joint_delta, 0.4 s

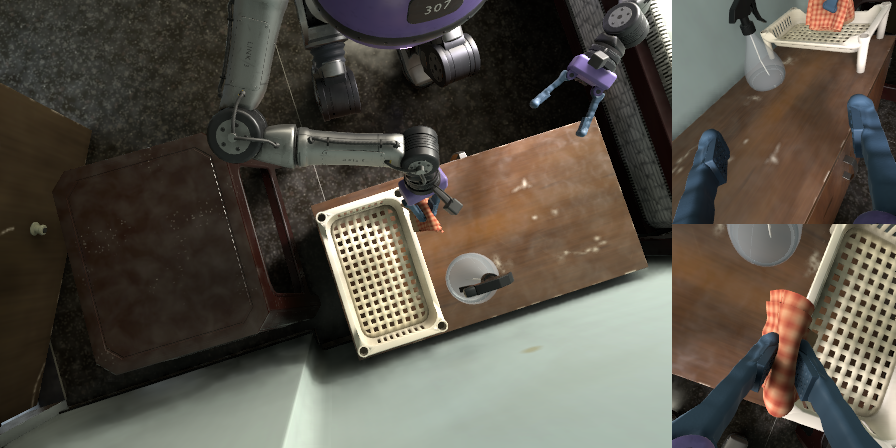R joints 64 34 -81 106 42 -77 -116, 533 -117 183, 48 8 -88, 16 -99 0, 7. L joints -11 57 -16 122 89 -22 135, 427 212 204, 60 -72 -34, -77 -64 0, 100. Torso joints 61. Camera 562 -335 1220, -6 3 -100, 30 95 1

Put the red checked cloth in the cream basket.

R476635506533519574439497 L501500499500498500502500
